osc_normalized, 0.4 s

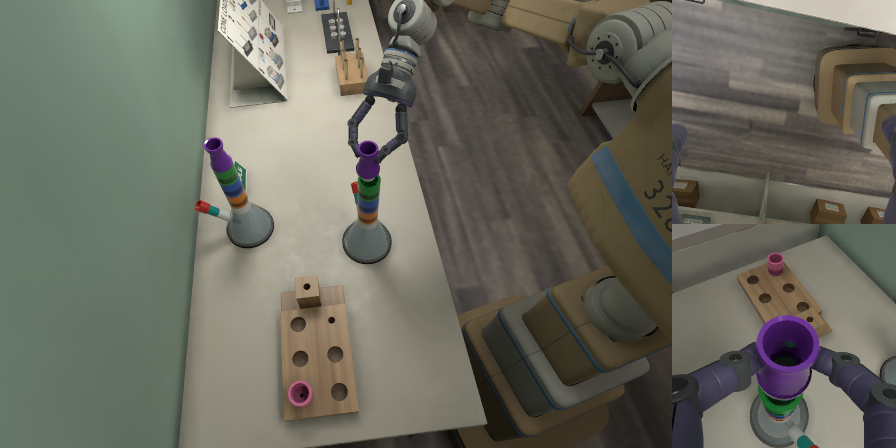R 395 -376 339, 55 55 -63, 71 -71 0, 21, tips 0 -18 145, 0 20 146. L 335 463 528, 0 0 -100, 0 -100 0, 126, tips 0 75 146, 0 -74 147. Base. Camera 594 71 888, -14 -51 -85, -94 34 -5

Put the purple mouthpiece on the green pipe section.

[-0.024, -0.007, -0.044, -0.019, -0.013, 0.014, 0.89, 0.000, 0.000, 0.000, 0.000, 0.000, 0.000, 0.000, 0.002, 0.000, 0.000, 0.000, 0.000, -1.00, 0.000, 0.000, 0.000, 0.000, 0.000, 0.000, 0.000, 0.000, 0.000]
